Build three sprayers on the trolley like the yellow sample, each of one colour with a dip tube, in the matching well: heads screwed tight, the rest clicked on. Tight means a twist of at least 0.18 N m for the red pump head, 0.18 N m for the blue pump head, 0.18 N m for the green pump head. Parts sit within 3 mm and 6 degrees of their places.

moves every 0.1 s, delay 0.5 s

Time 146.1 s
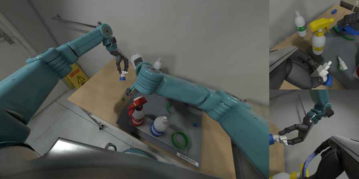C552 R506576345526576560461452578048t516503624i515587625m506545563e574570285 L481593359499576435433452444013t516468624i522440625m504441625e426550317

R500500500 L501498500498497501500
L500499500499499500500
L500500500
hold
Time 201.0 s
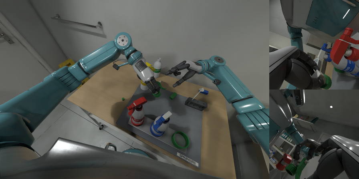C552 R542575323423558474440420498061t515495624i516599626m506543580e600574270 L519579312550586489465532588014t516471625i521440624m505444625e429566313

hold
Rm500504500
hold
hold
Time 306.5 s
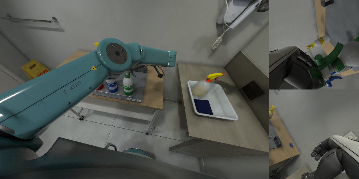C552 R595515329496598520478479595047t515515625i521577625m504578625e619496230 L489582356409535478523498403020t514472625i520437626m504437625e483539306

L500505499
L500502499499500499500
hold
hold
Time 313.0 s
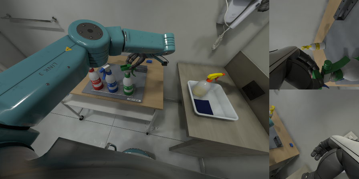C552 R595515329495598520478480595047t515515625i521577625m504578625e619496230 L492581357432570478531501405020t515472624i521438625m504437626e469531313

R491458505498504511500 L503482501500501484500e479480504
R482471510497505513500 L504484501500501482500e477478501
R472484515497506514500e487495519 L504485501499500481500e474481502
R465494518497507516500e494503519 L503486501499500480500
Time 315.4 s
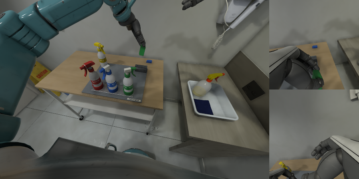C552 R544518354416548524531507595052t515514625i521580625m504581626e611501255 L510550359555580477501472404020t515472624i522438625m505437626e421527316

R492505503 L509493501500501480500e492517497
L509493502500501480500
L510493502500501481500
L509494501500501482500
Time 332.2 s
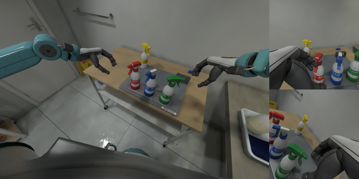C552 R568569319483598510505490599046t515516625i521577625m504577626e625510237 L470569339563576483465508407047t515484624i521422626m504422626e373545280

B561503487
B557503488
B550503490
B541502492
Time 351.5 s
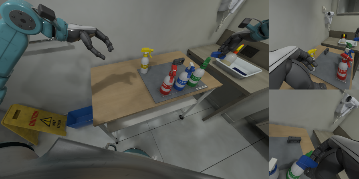C552 R611562356484598512545497589020t516528625i521563625m505562625e617516258 L470550339563576483465508407047t515484624i521422626m504422626e381556288

R480484455501490497500
R485488466501492498500
R490492478500494498500
R495497489
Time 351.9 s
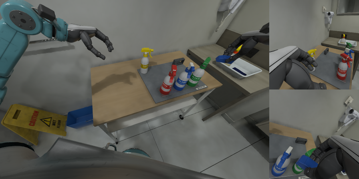C552 R602555336487598514530491595020t516528625i521563625m505562625e625512239 L470550339563576483465508407047t515484624i521422626m504422626e381556288

hold
R500500500
hold
hold
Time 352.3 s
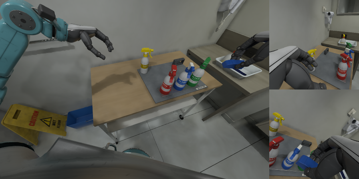C552 R594550320489598515518487598020t516528625i521563625m505562625e629516225 L470550339563576483465508407047t515484624i521422626m504422626e381556289

B499500504
B497499514
B493498528
B489496542
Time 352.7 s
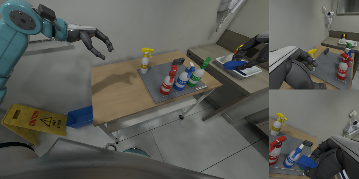C552 R593549318490598514516487598020t516528625i521563625m505562625e629517224 L470550339563576483465508407047t515484624i521422626m504422626e381556289

B486495553
B484495563
B482494569
B481494572
B481494572
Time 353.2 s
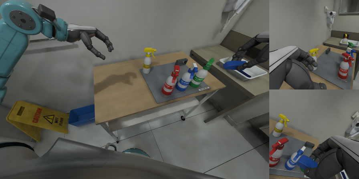C552 R593549318490598514516488598020t516528625i521563625m505562625e629517223 L470550339563576483465508407047t515484624i521422626m504422626e381556288

B483494569
B485494562
B487496552
B489497541
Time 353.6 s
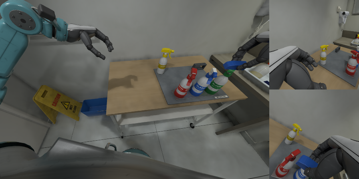C552 R593549318490599514516488598020t516528625i521563625m505562625e629517224 L470550339563576483465508407047t515484624i521422626m504422626e381556288

B493498527
B497499512
hold
hold
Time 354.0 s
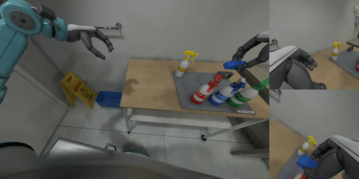C552 R593549318490599514516488598020t516528625i521563625m505562625e630517224 L470550339563575483465508407047t515484624i521422626m504422626e381556289

hold
hold
R503500500500502501500
R508501500500506501500
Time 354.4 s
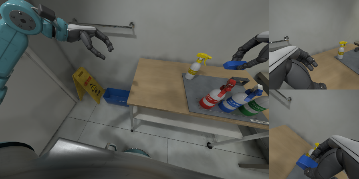C552 R593549318490598514516488598020t516528625i521563625m505562625e630517224 L470550339563575483465508407047t515484624i521422626m504422626e381556289

R514501500500511502500
R519501500499514504500
R524501500499517505500
R525501501499519505500
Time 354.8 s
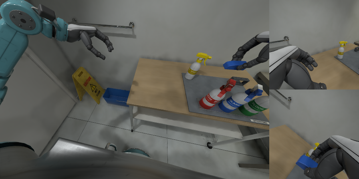C552 R593549318490598514516488598020t516528625i521563625m505562625e629517224 L470550339563576483465508407047t515484624i521422626m504422626e381556289

R525501501499519504500
R525501500499519504500
R525501500499519504500
R525502500500519504500
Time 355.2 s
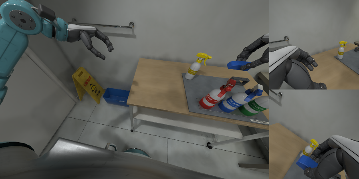C552 R599550318488598515529489595020t516528625i521563625m505562625e630518223 L470550339563576483465508407047t515484624i521422626m504422626e381556289

R525501500500518504500
R525501500499518505500
R525501500499519505500
R525502500499519504500
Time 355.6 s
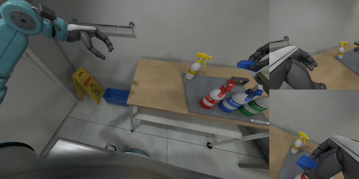C552 R609550318486597517554493584020t516528625i521563625m505562625e630518222 L470550339563576483465508407047t515484624i521422626m504422626e381556289

R525501501499519504500e499498506
R525501501499519504500
R525502500499519504500
R525502500499519504500
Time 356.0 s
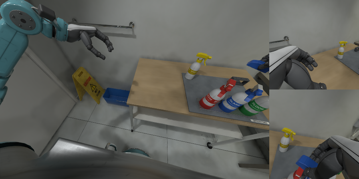C552 R619550318484597521575498566020t516528625i521563625m505562625e630518222 L470550339563576483465508407047t515484624i521422626m504422626e381556289

R524502500499519505500
R524501500500518504500
R524502500500518504500
R522505500499519504500
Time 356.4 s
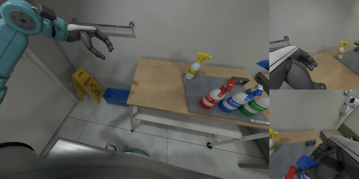C552 R630551318484596524590504543020t516528625i521563625m505562625e629517225 L470550339563576483465508407047t515484624i521422626m504422626e381556289

R518511500499519505500
R514515501499519505500
R512520500499519504500
R510522500499519504500
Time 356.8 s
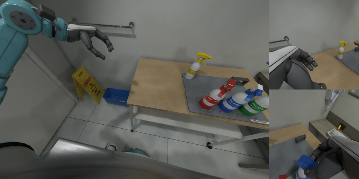C552 R640552318484595527598511518020t516528625i521563625m505562625e628514228 L470550339563576483465508407047t515484624i521422626m504422626e381556288

R509524500500519504500
R508523500500518504500
R508523500499518505500
R508523500499519505500e497507516
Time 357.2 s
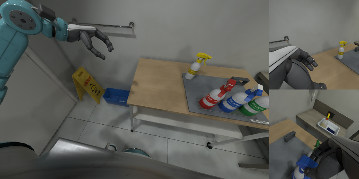C552 R648556318485594530598518491020t516528625i521563625m505562625e627513233 L470550339563576483465508407047t515484624i521422626m504422626e381556289

R508523500499518504500e497508516
R507521500499516504500e497509514
R506515500500512503500
R504509500500508502500
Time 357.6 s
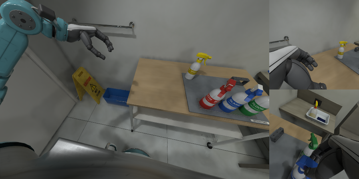C552 R652565318488594533590524465020t516528625i521563625m505562625e626514239 L470550339563576483465508407047t515484624i521422626m504422626e381556289

R502504500500504501500
hold
hold
hold
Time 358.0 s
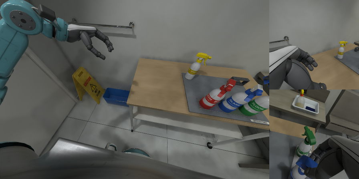C552 R655574318491593535577529443020t516528625i521563625m505562625e624517245 L470550339563576483465508407047t515484624i521422626m504422626e381556289

R501502500500496503500
R503505500501492506500
R503508499501494505500
R501508500
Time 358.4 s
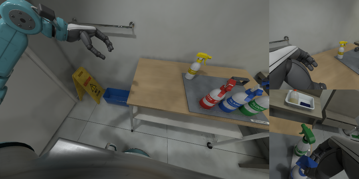C552 R657577318491593535571530437020t516528625i521563625m505562625e624518247 L470550339563576483465508407047t515484624i521422626m504422626e381556289

R498506502
R496502503499500499500
R496500503497500497500
R497500502495500494500
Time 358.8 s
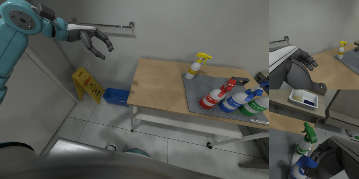C552 R657578318484592535574535442020t516528625i521563625m505562625e624519247 L470550339563576483465508407047t515484624i521422626m504422626e381556289

R498500502494500492500
R498500502494500492500
R497501502494500492500
R497501502493500492500
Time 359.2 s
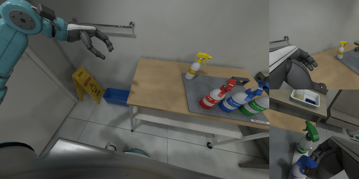C552 R656580319484593534574534442020t516528625i521563625m505562625e624519247 L470550339563576483465508407047t515484624i521422626m504422626e381556289

R497501502493500492500
R498501502494500492500
R499504501496500494500
R501508500497500497500
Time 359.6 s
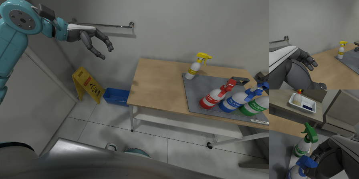C552 R656580320494596526577521440020t516528625i521563625m505562625e622518251 L470550339563576483465508407047t515484624i521422626m504422626e381556289

R501510499
R501510499
R500506500
hold
